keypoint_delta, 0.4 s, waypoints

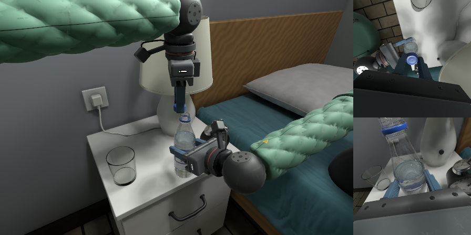R 16 382 456, -60 28 75, 78 0 62, 60. L 6 242 450, 0 100 1, -10 -1 99, 30. Camera 484, 0 53 85, 100 0 0

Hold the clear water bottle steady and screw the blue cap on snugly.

R500500500504501503497501497 L513504496500501471501501531
